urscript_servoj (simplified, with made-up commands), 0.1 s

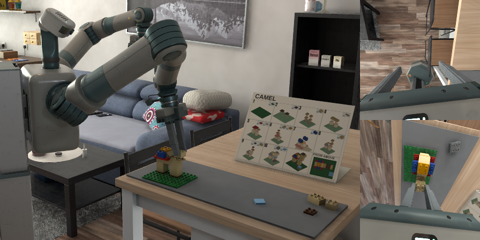R joints -39 136 39 139 -85 70 -40, 441 -309 1005, 13 -23 -96, 87 49 0, 30. L joints 124 48 -93 105 -62 105 -84, 518 268 1203, 0 0 -100, 58 -82 0, 128. Torso joints 674. Base. Camera -225 -1763 1546, 40 88 -26, 91 -41 1
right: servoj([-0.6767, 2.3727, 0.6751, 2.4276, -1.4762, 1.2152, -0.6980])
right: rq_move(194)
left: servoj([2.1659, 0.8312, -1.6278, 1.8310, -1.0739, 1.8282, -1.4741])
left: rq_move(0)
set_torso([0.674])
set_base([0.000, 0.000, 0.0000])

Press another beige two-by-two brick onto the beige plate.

right: servoj([-0.6799, 2.3735, 0.6760, 2.4277, -1.4779, 1.2132, -0.6957])
right: rq_move(255)
set_base([0.000, 0.000, -0.0001])
